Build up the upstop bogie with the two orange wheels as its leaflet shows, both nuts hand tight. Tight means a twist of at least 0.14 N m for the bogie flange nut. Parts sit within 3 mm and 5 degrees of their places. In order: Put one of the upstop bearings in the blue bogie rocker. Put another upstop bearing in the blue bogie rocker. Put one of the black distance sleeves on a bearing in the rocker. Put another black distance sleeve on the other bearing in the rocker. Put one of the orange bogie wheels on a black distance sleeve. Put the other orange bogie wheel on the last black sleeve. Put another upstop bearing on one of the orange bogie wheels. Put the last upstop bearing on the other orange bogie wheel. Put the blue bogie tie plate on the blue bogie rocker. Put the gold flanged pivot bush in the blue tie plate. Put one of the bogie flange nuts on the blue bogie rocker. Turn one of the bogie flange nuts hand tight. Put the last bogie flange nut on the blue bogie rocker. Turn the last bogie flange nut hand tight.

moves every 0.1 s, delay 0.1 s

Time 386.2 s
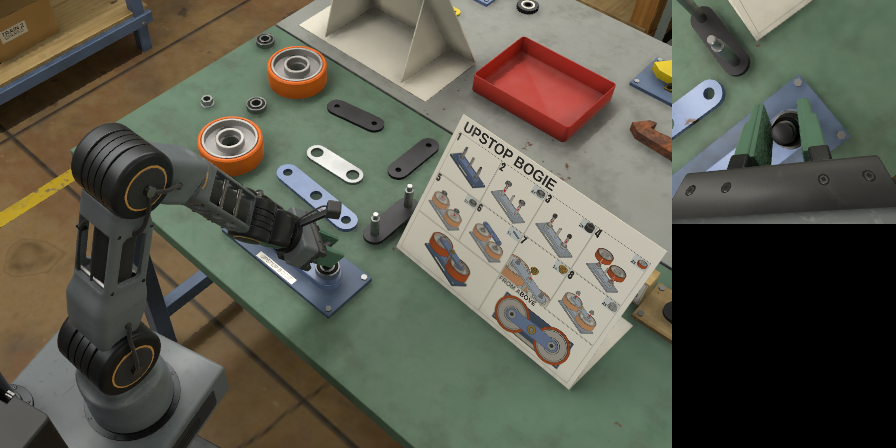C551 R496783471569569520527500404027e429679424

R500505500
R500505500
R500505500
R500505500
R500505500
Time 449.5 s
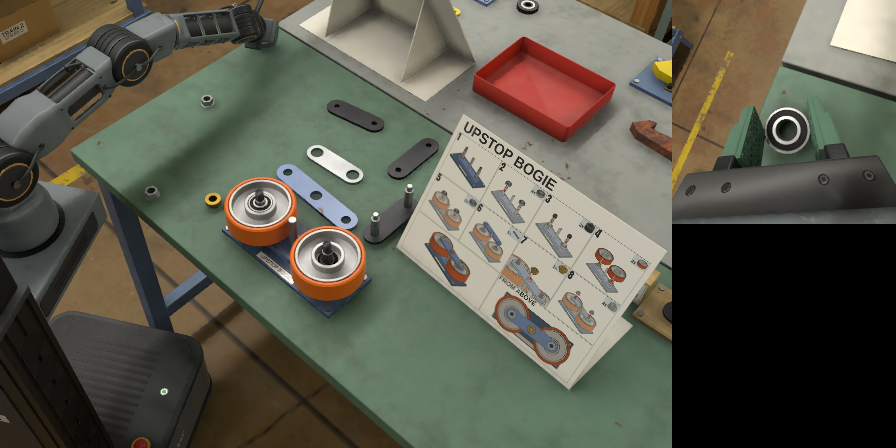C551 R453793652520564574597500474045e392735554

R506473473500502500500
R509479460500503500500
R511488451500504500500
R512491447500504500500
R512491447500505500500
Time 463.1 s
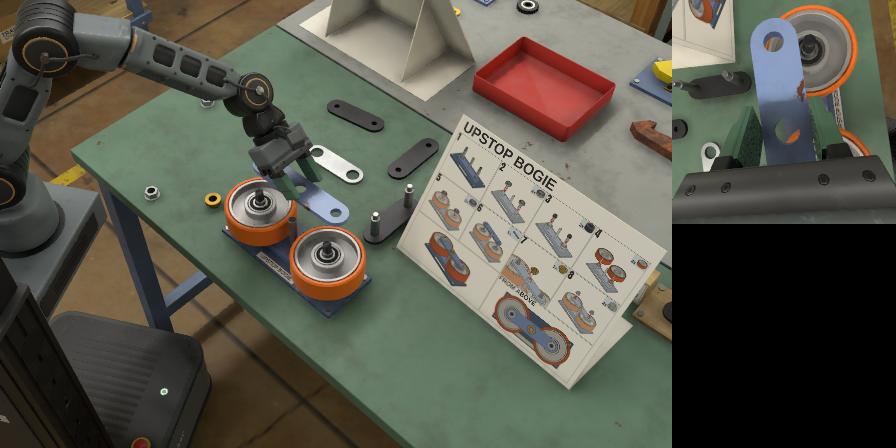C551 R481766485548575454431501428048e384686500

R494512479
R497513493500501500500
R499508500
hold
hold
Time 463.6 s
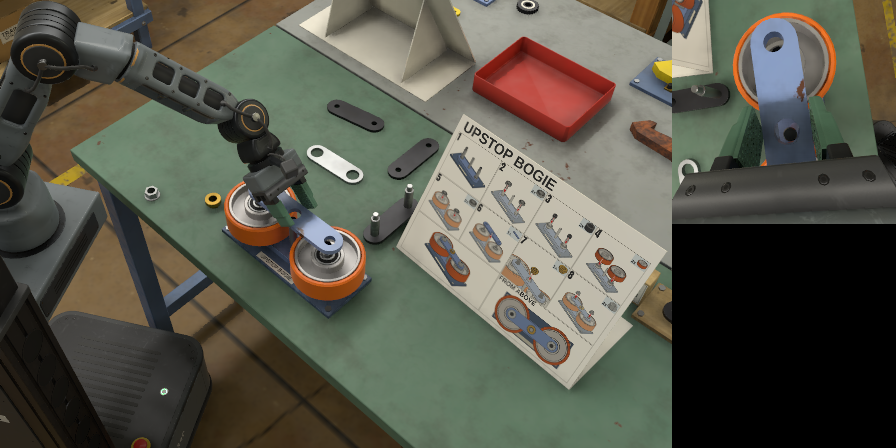C551 R480771481548575454430500428048e385687498

hold
hold
R498499501
R497499502
R496500502
R497502502
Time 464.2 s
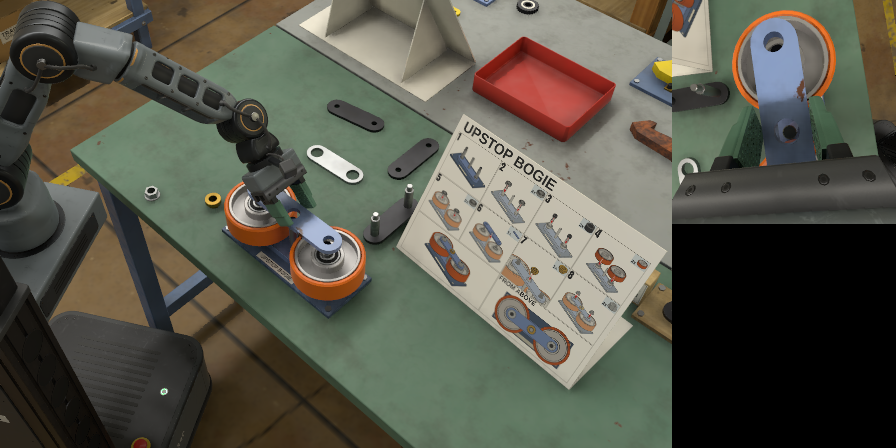C551 R480771482548575454430501428048e385686498

R498504501
R499504501
R499503500
R499503500
R499503500
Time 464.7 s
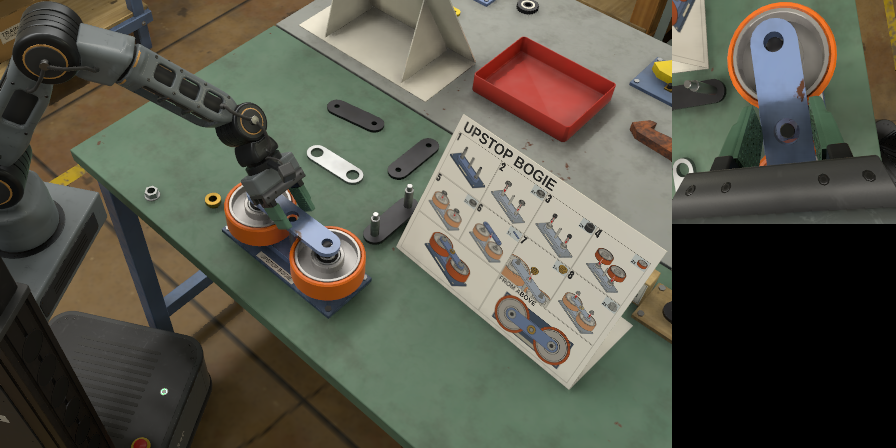C551 R479774482548575454430501428048e386687499

R499503501
R499503501
R499503501
R500503500
R500503500
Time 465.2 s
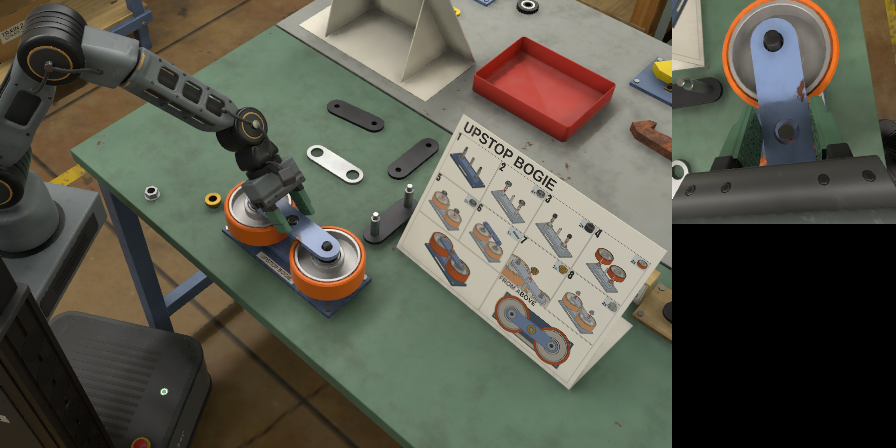C551 R479777482548574454430501428048e388688499

R499504500
R499504500
R499502500
R499499501
hold
hold
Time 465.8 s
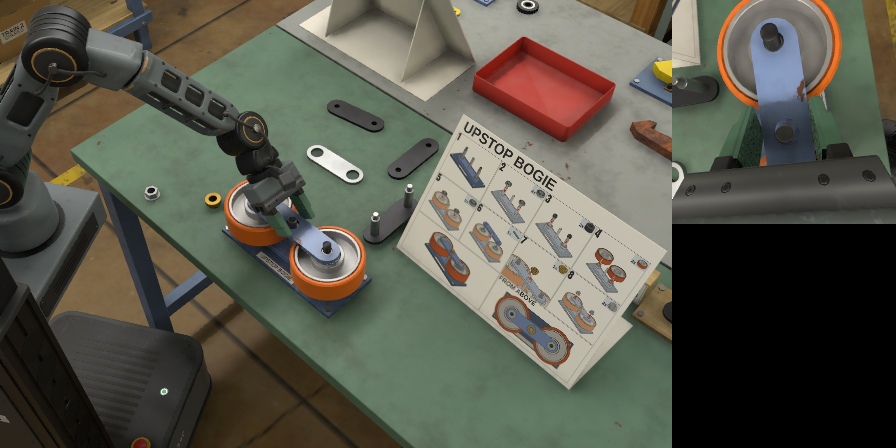C551 R479779482548574454430500428048e389689499

R500501500500499500514
hold
hold
hold
hold
hold
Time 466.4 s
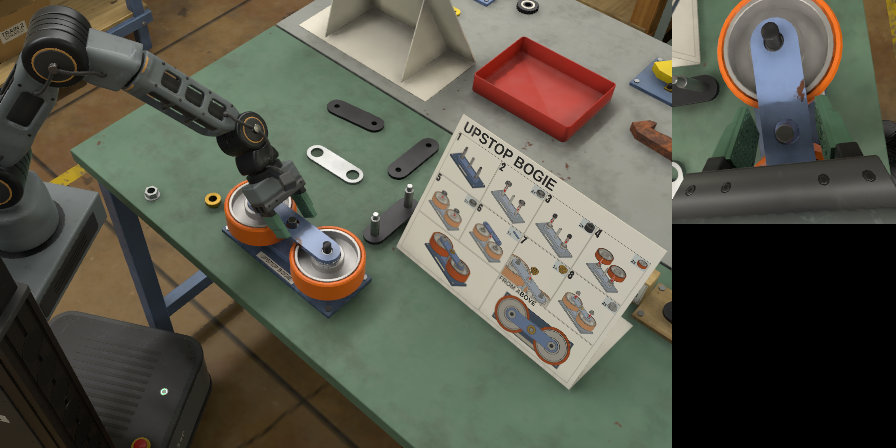C551 R479779482548574454431500428062e389689499

hold
hold
R500491500
R499481501
R496474503
R490473508500499500500
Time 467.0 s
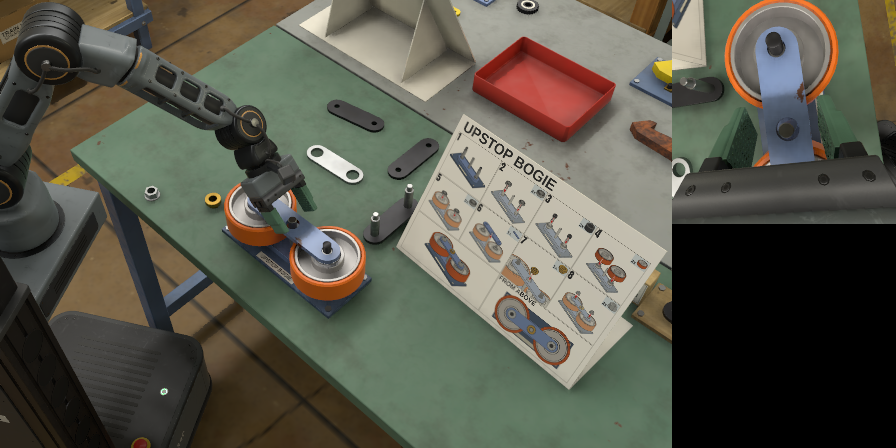C551 R479772483548574454431500428062e385686499

R478481517500497500500
R467491526500495500494
R461497530500494500500
R460500531500493500500
R460501531500492500500
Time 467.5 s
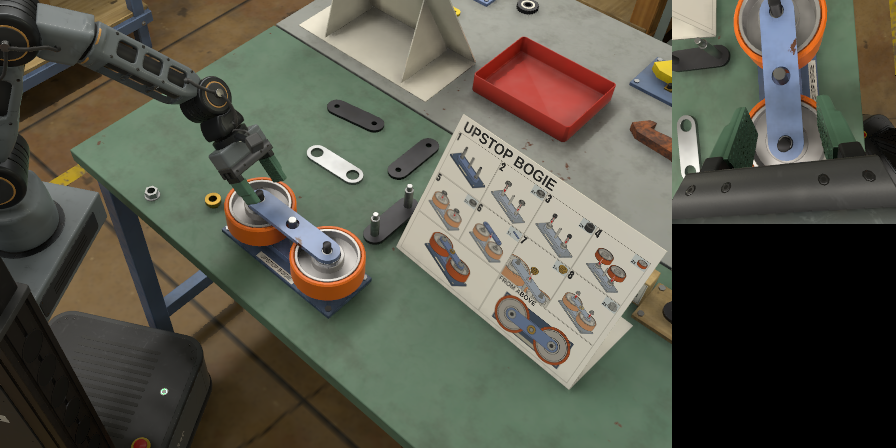C551 R459766498554574460439501420056e368679501

R460502531500492501500
R460506530500491501500
R461513530500491500500
R465522528501491500500
R470530524501492501500
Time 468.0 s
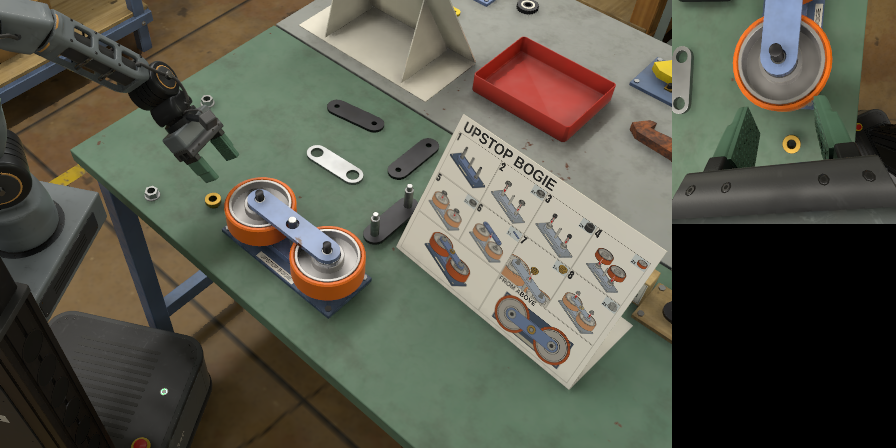C551 R438773514560574469454501411056e356676501

R478535517500493501500
R487536511500495501500
R495530505
R500520501500499501500
R501510499
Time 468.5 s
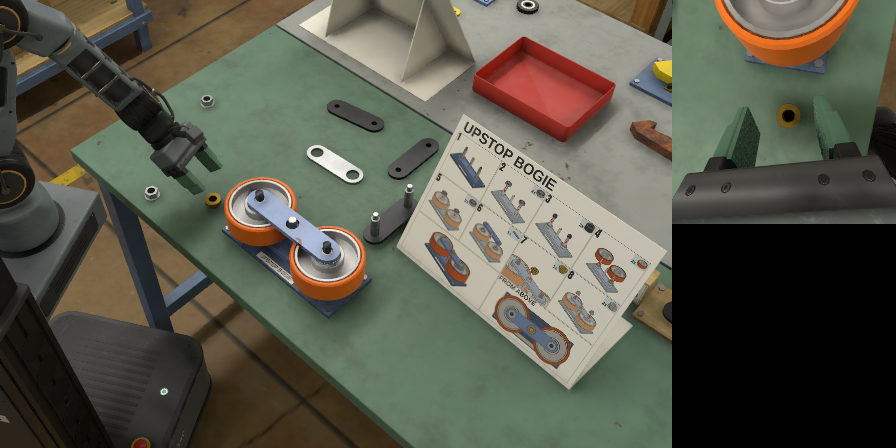C551 R434788518561574473459500409056e365679508

hold
hold
R500500500
R501501500
R504506499
R506512498
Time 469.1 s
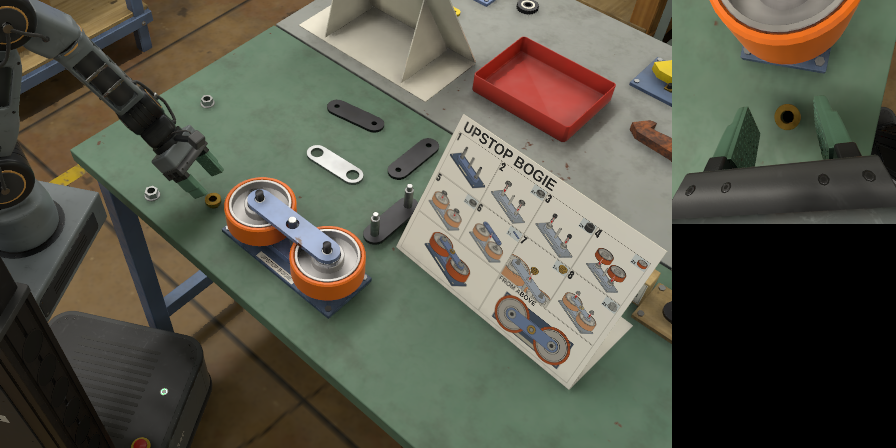C551 R435789518561574473459500409056e367679509

R507517498
R506519498
R504517499
R502513500
R500507500
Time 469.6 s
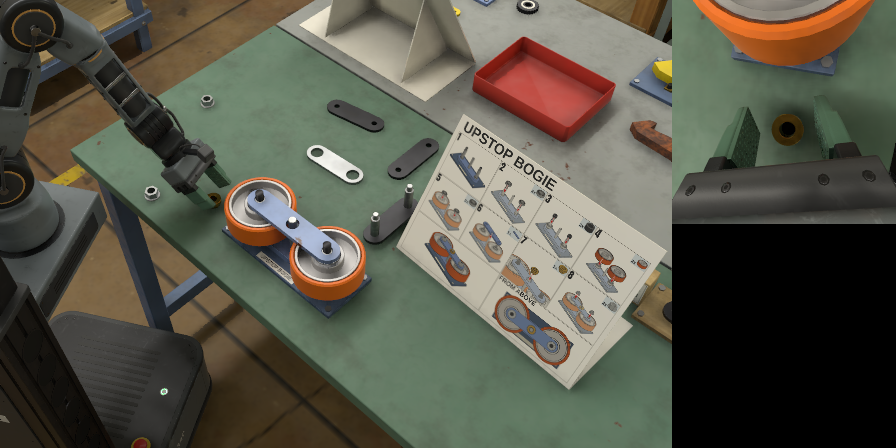C551 R438799517561574473459500409056e377684513

hold
hold
R500500500500500500465
hold
hold
hold
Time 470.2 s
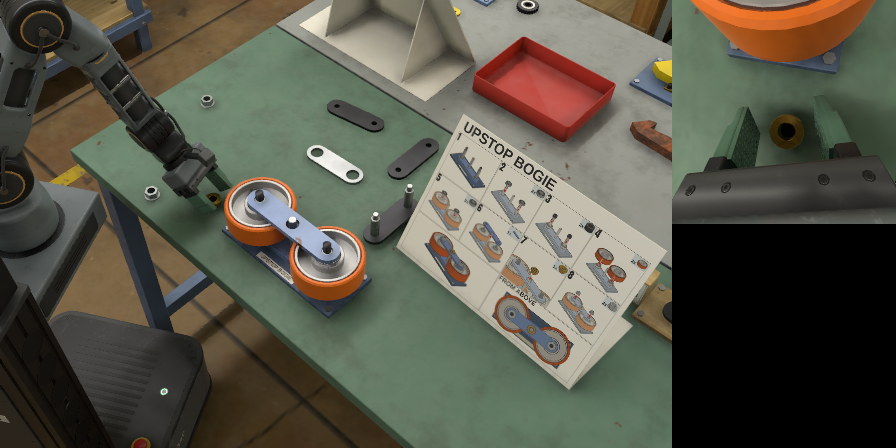C551 R438800517561574473459500409054e377685514

hold
hold
hold
hold
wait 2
R501490500501499499500
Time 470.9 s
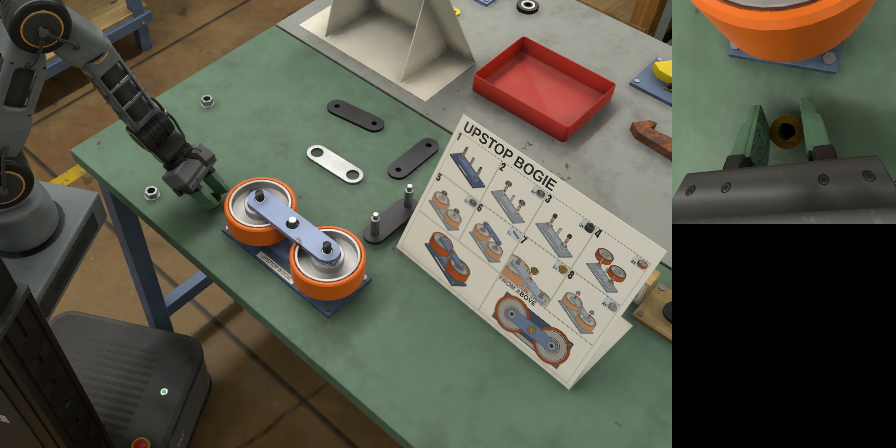C551 R438800517561574473459500409033e377685514

R502478500503498498500
R504468499505496497500
R508461497505493496500
R514456493505491496500
R519455488505489496500
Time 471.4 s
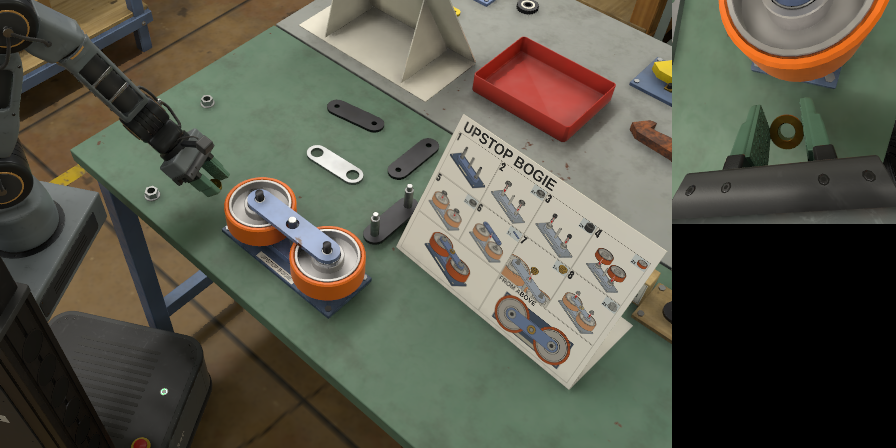C551 R440784516567573484468509406033e361677502

R523458485502485496500
R524464485500483497500
R520477487499486499500
R516488488498490500500
R514493489498492501500
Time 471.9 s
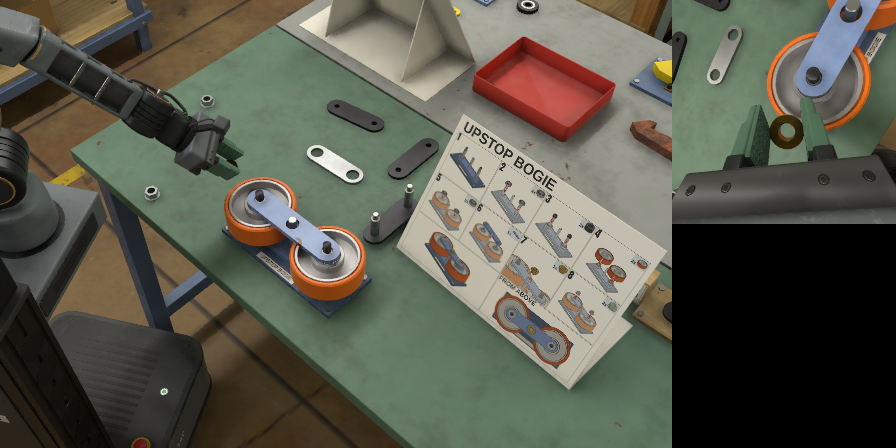C551 R452766508571570504494511401033e353675496

R515494489498491501500
R522495484497488500500
R530497478497484500500
R535498474496482500500
R536499471496482500500
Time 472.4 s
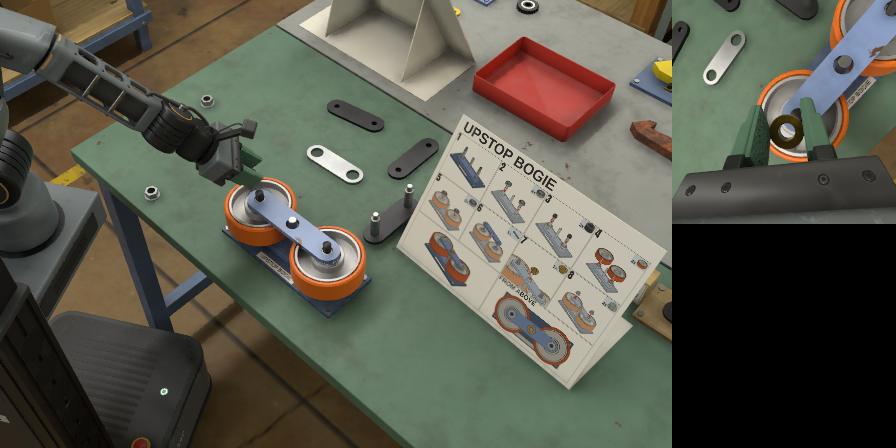C551 R465763499567572516518505402033e364677493

R535503472496484499500
R533507474497486498500
R521512484499489500500
R508516493500494502500
R502511499500498501500
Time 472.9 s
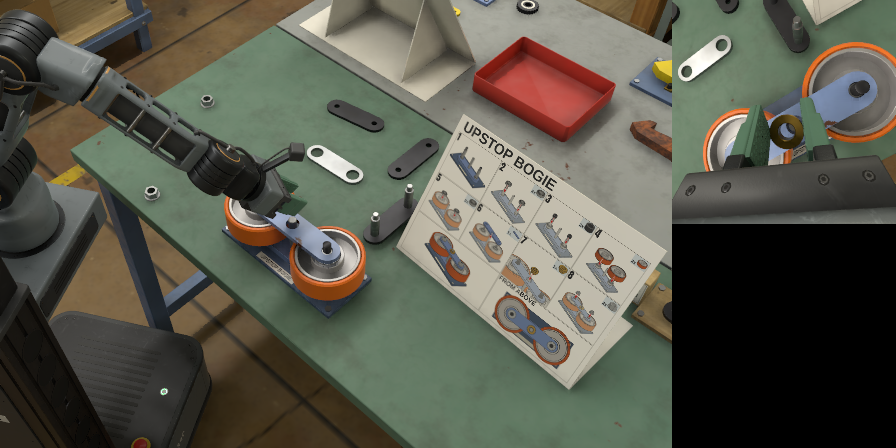C551 R480768486561574529543501410033e381684486

hold
hold
hold
hold
R500501500
R500503499
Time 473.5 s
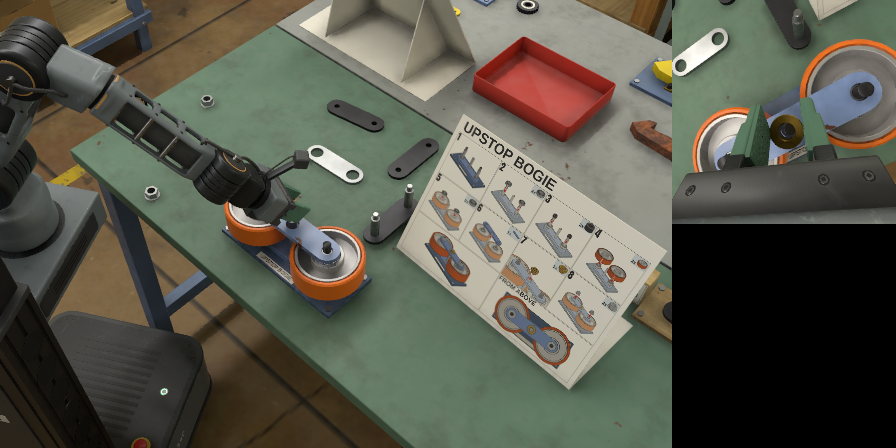C551 R480770486560574530544501410033e382685486

R500504499
R500504499
R500505500
R500505500
R500505500500499501500
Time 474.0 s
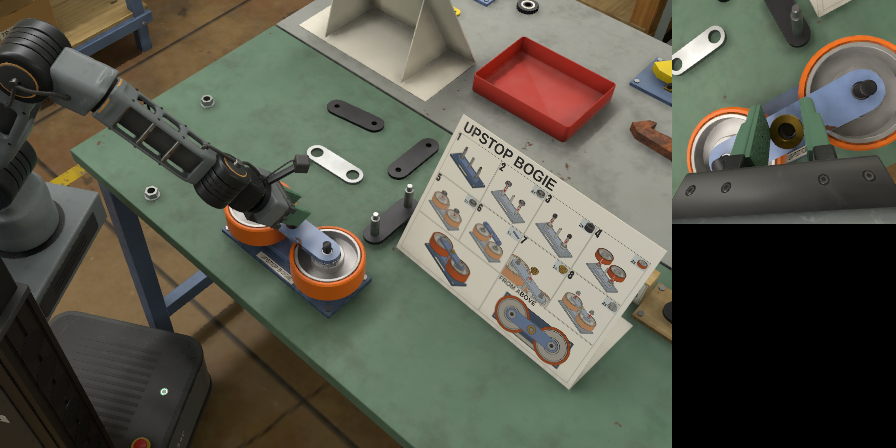C551 R481772486560574530544501410033e383686486

R500505500
R500505500500500500500
R500504500
R500504500
R500505500
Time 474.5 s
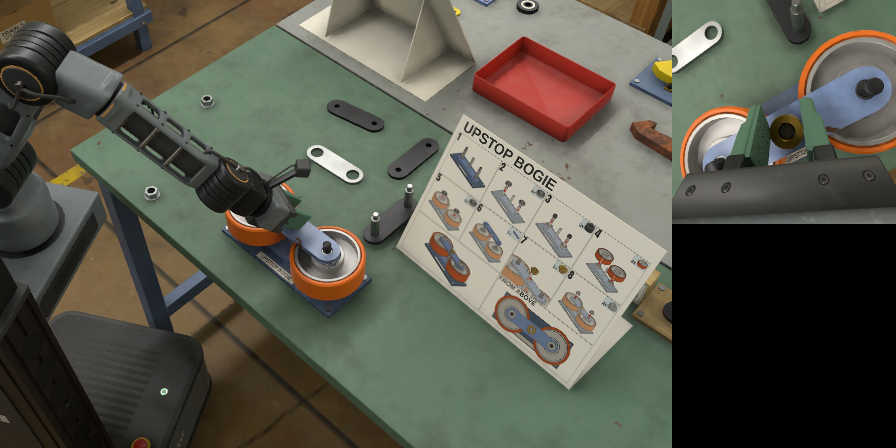C551 R481775486560574530544501410033e384687485

R500505500
R500505500
R499503500
R499502500
hold
